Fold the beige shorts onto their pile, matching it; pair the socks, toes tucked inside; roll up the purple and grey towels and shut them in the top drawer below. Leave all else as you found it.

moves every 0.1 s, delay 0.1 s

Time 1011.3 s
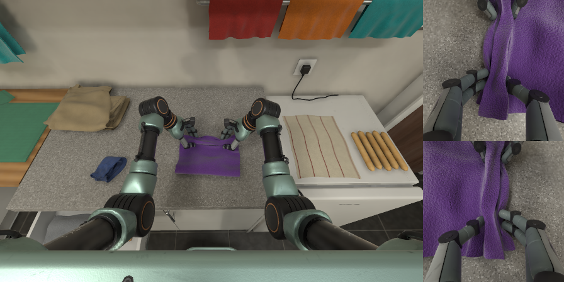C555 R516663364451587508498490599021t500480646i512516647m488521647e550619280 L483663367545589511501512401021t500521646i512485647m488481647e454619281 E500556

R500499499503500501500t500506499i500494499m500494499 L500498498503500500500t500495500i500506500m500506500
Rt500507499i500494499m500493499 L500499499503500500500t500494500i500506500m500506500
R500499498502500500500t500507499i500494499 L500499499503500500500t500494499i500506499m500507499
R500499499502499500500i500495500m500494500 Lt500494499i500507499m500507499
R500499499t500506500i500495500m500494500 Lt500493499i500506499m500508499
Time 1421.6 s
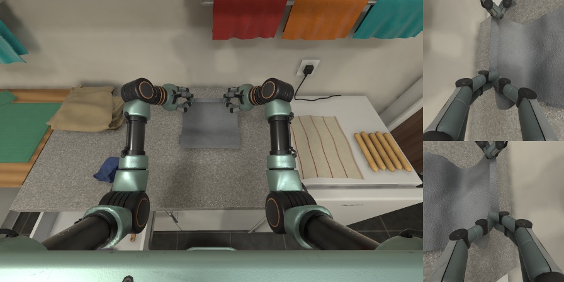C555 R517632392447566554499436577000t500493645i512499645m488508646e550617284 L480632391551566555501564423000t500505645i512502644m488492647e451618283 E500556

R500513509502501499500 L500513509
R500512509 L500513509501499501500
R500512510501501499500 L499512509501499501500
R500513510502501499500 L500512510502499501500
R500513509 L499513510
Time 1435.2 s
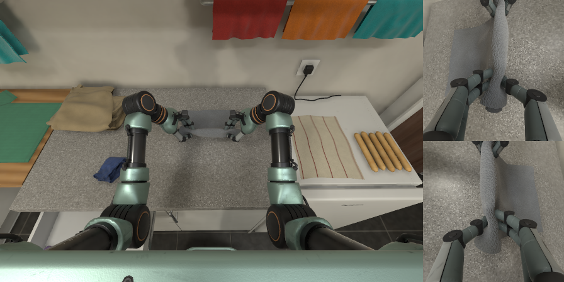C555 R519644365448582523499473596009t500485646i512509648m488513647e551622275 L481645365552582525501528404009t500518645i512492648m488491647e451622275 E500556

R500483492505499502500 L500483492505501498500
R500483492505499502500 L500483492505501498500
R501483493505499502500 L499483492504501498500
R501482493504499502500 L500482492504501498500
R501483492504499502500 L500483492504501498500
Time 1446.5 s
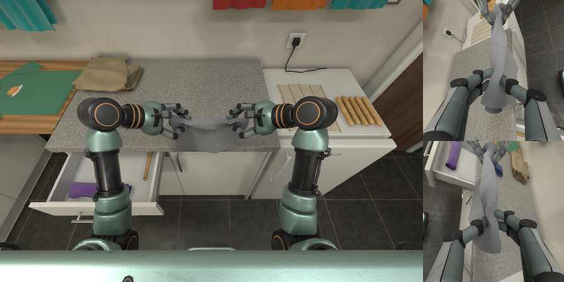C555 R519613349435563543499443582008t500485645i512508648m488512647e553627262 L481612349563563545501557418008t500517645i512492648m488491647e445627261 E500556

R501513495502501499500 L500513496502500501500
R500514496502500499500 L500514496502500501500
R500516497502500500500 L500516497502500501500
R501516497502501500500 L500516498503500500500
R501516498503501499500 L500516499503500500500
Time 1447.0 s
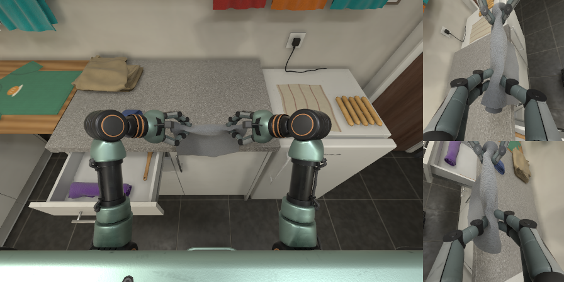C555 R519620348436562546499440580008t500485645i512508648m488512647e552628255 L481620348563562547501560420008t500517645i512492648m488491647e446629254 E500556

R500515498 L499515498502500501500
R500516498 L499516498501499502500
R500516499501500500500 L500516499501499502500
R501516500502500500500 L501516499502499501500
R501515500 L500515499502499501500
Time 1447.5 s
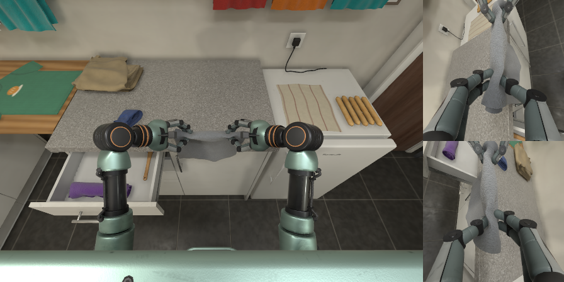C555 R519629348437561548499438578008t500485645i512508648m488512647e553629249 L481629348561562549500562422008t500517645i512492648m488491647e448630248 E500556

R500515499501501499500 L500515499501499502500
R500516499501501499500 L500515500501499502500
R500515500502500499500 L500514500502498501500
R501515500 L499515500
R500515500501501499500 L500515501500499501500
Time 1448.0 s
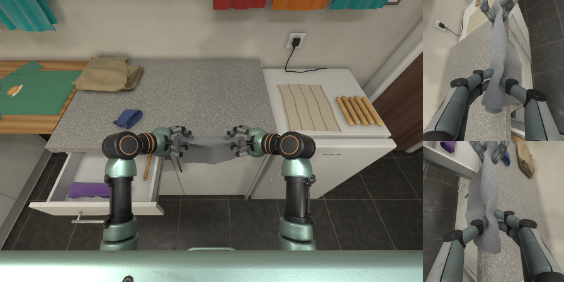C555 R519638349438561550499436577008t500486645i512508648m488512647e553629245 L481638348559562553501564423008t500517645i512492648m488491647e450630243 E500556

R500515502 L500515502
R500515503 L499515503
R501515504500501499500 L499515504501500501500
R500514504 L500514505
R500513505499501499500 L500514505499499501500
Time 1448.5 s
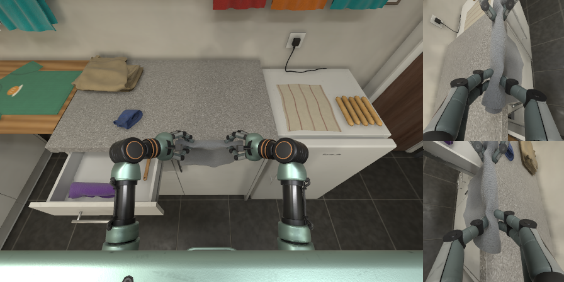C555 R519646351439561551499436577008t500486645i512508648m488512647e552629244 L481646351558562553500564424008t500517645i512492648m488491647e450630243 E500556

R500513506499501499500 L500513506
R501512508499501499500 L500512508499499501500
R500511509498501499500 L500511509498499502500
R500510510498501498500 L500510510498499502500
R500509511498501498500 L500509511498499501500
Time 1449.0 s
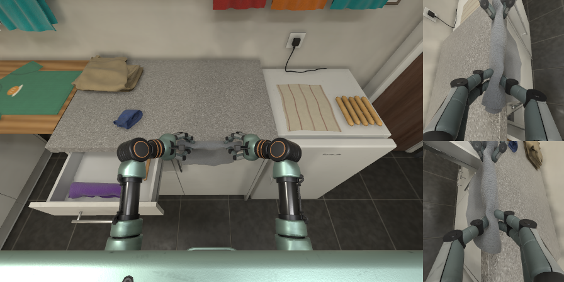C555 R519653355441564550500438579008t500486645i512508648m488512647e552629248 L481653355555565552500562421008t500517645i512493648m488491647e451629247 E500556

R501507513497501498500 L500507512497499501500
R500505514497501499500 L500505514497499502500
R500504515497501499500i500488495 L500504515497499502500
R501503515497501498500 L500503515497498502500
R501502516497501498500 L500502515497498502500
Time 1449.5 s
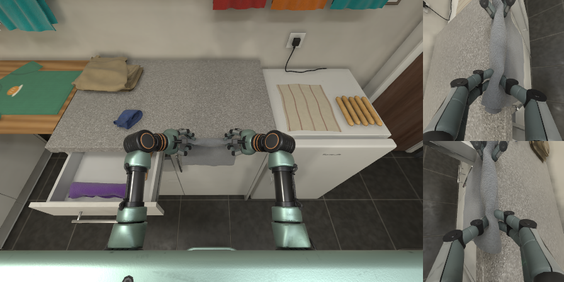C555 R519657363444568547499442582008t500485645i512508648m488512647e552628257 L481657362553569549500558418008t500517645i512493647m488491647e451628256 E500556

R500501515497501498500 L500501515497499502500
R500500515497501498500 L500500515497499502500
R500499515497501499500 L499499515497499501500
R500499515497502499500 L499499515497499501500
R501499515497502498500 L500499515497499501500
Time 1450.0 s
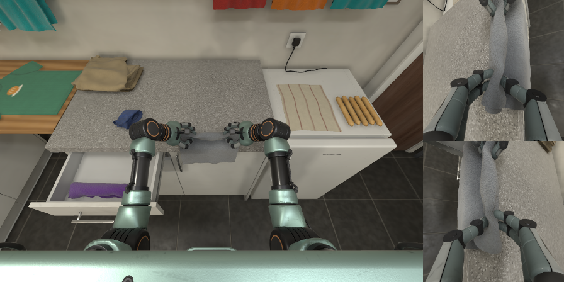C555 R519658371446572544499447585008t500485645i512508648m488512647e552625267 L481658371550573546501553415008t500517645i512493647m488491647e452626266 E500556

R500498516497501497500 L500498516497499501500
R500498516497501497500 L500498516497500501500
R500499515498502497500 L499498516497500501500
R500499515498502498500 L499499515498500501500
R501498515498501499500 L500498515498499501500
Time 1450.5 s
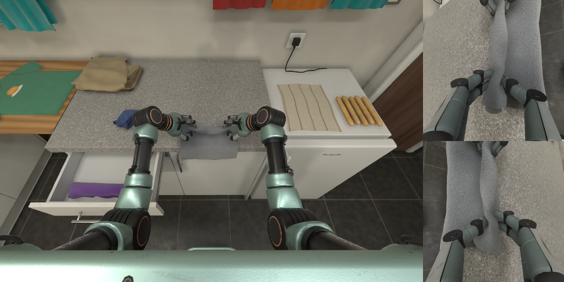C555 R519658379451576542499451587008t500485646i512507647m488512647e551622276 L481658379549576542501548412008t500517645i512493647m488491647e451622276 E500556

R501498516498501499500 L500498515498499501500
R501499515497501499500 L500498515498499501500
R500498515 L499499515498500501500
R501498512498500499500 L500499512498500501500
R501499508 L500498508
